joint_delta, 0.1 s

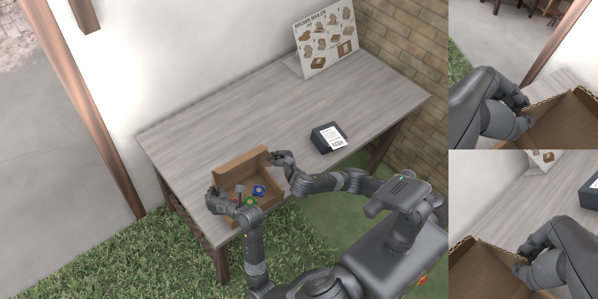R joints 59 6 -58 107 -16 -110 138, 572 -13 959, 80 33 -49, 35 -93 -6, 0, tips 15 39 124, 20 53 126, 5 53 125, -12 52 122, -27 49 110. L joints 33 18 -9 122 -2 -85 97, 587 244 958, 76 -42 -49, -46 -89 5, 0, tips 15 -38 124, 21 -52 125, 4 -52 126, -12 -51 122, -28 -49 109. Torso joints 217. Base. Camera -1 580 2153, 49 -32 -81, -59 -81 -3

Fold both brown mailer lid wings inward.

R482458514478480487584500t501514494i500493497m500497499r500497499l500501500 L500450497508463460576500t501486495i499505498m500505498r500503498l500499500 B500500500
